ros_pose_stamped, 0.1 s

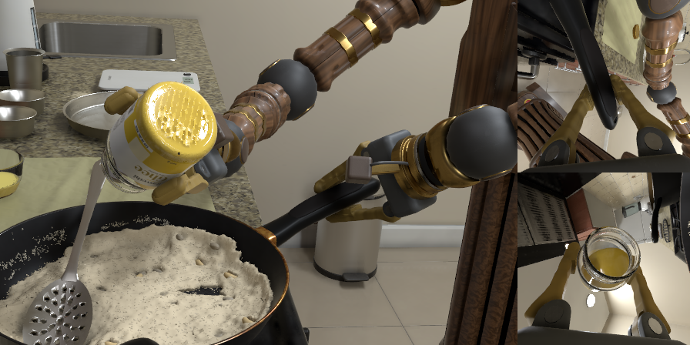R 730 -197 208, 88 36 31, 0 66 -75, 73. L 457 -159 88, -9 -82 -57, -4 -57 82, 19. Camera 1146 225 415, -76 -55 -36, -61 79 7
right_pose: {position: {x: 0.7296, y: -0.1970, z: 0.2080}, orientation: {x: -0.353, y: 0.467, z: -0.208, w: 0.783}}
right_gripper: {position: 0.0734}
left_pose: {position: {x: 0.4574, y: -0.1594, z: 0.0876}, orientation: {x: 0.885, y: -0.041, z: -0.032, w: 0.463}}
left_gripper: {position: 0.0186}

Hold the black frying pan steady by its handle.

right_pose: {position: {x: 0.7301, y: -0.1979, z: 0.2082}, orientation: {x: -0.361, y: 0.463, z: -0.220, w: 0.779}}
right_gripper: {position: 0.0637}
left_pose: {position: {x: 0.4572, y: -0.1591, z: 0.0869}, orientation: {x: 0.887, y: -0.042, z: -0.032, w: 0.459}}
left_gripper: {position: 0.0000}
